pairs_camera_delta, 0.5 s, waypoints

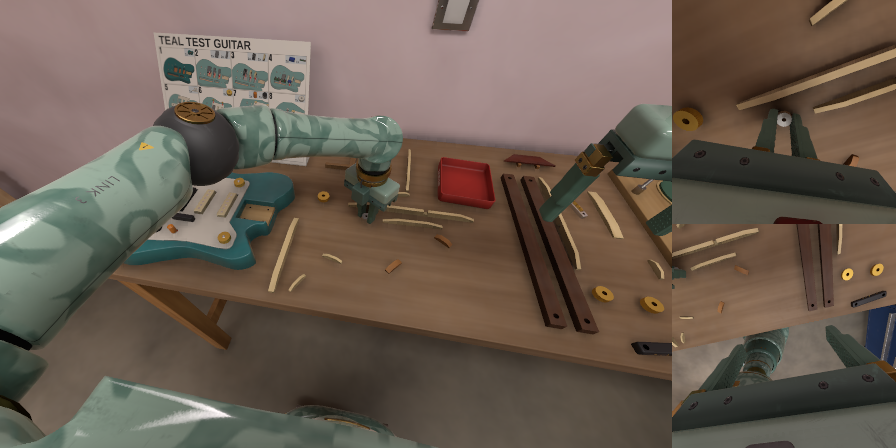R 317 -9 309, 0 62 79, 98 14 -11, 110. L 73 -22 630, 0 62 79, 72 55 -42, 19. Base. Head 10 52. Camera 1358, 0 -62 -79

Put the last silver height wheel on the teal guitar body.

R: position x=+0 y=+0 z=+0 | L: position x=-4 y=-25 z=-30 rotation rx=+0.0 ry=-1.2 rz=-1.5 grip=-19 | head pan=-0.1 tilt=+0.1
